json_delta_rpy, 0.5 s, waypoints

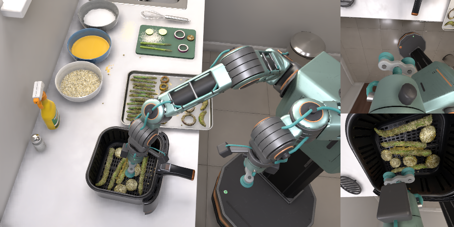R 659 -314 112, 28 -1 -96, -74 -65 -20, 40. L 497 -22 370, -1 -3 -100, -84 -54 2, 40. Camera 882 74 1138, -38 -39 -84, -76 64 5

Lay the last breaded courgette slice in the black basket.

{"right": {"position": {"x": 1.9, "y": 5.0, "z": 83.8}, "rotation": {"roll": -2.9, "pitch": -18.0, "yaw": 0.0}}, "left": {"position": {"x": 0.1, "y": -0.3, "z": 0.1}}}
